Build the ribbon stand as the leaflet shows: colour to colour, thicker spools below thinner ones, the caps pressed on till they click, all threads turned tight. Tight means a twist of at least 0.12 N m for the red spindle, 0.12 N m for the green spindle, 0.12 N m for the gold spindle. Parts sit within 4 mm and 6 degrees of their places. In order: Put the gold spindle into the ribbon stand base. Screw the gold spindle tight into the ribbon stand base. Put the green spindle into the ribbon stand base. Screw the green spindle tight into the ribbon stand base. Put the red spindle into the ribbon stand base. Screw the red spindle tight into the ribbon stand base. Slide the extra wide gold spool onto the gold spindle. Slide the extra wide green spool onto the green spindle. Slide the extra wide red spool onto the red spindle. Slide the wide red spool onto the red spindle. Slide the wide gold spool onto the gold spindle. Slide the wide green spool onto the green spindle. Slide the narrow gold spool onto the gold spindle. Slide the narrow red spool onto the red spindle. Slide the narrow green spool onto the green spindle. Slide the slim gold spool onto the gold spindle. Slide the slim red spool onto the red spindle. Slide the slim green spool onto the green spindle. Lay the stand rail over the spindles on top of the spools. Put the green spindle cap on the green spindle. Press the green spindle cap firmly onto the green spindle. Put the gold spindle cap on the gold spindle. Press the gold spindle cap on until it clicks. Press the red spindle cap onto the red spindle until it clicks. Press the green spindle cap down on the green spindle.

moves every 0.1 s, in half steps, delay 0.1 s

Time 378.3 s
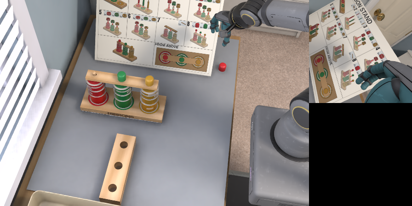C556 R557714460500600500472500596048t513509604i520569605m505570605e608633379

R541576547501550499500
R527568535500540500500
R521568529500538500500
R520584528500546500500
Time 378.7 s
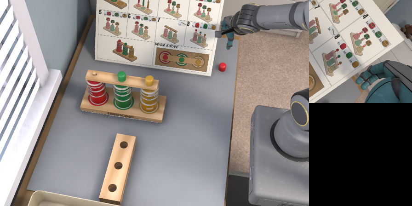C556 R563726467500600499498501600048t513509604i520569605m505570605e602633389

R517604528500554500500
R515618525501562499500
R510620520501562499500
R507606510503554500500
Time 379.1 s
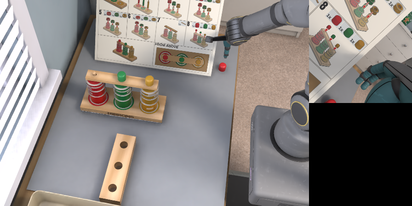C556 R565742471500600499526501597048t513509604i520569605m505570605e596635403

R503584506503544500500
R501552501
R500526500501514499500
hold
